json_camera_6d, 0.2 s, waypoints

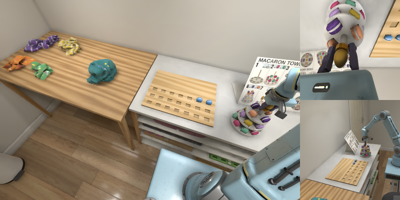R 553 39 622, 1 58 81, -99 -11 9, 38. Base. Camera 712, 0 -57 -82
{"arm": {"position": [0.553, 0.039, 0.622], "rotation": [-0.142, 0.806, -0.575, -0.990, -0.112, 0.087], "gripper": 0.038}, "base": [0.000, 0.000, 0.000]}

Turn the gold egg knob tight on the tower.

{"arm": {"position": [0.554, 0.046, 0.617], "rotation": [0.332, 0.768, -0.548, -0.943, 0.270, -0.192], "gripper": 0.038}, "base": [0.000, 0.000, 0.000]}
